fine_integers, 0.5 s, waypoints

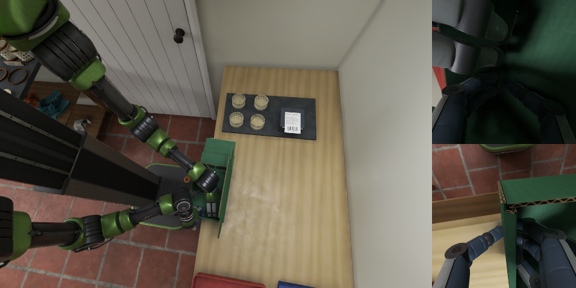R 395 -129 835, 20 6 -98, 2 100 7, 5, tips 0 -7 141, 12 15 145, -12 14 146. L 452 -93 824, 12 -71 -69, -11 69 -72, 13, tips 0 13 143, 12 -17 147, -12 -17 146. Base. Camera 565 -126 1881, -13 33 -93, 99 15 -9
39531,-12920,83463,425,29414,985,477,0,-726,14131,1152,1489,14539,-1152,1432,14588,45228,-9320,82375,-2327,28266,-11993,1275,0,1273,14343,1151,-1697,14677,-1151,-1726,14647,0,0,0

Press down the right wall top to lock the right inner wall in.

39498,-12813,83428,446,29427,970,0,0,-290,13996,1152,974,14388,-1151,768,14338,45171,-9421,81754,-2342,28293,-12003,3376,0,3115,14746,1151,-2097,14677,-1152,-2126,14647,-3,-11,-2
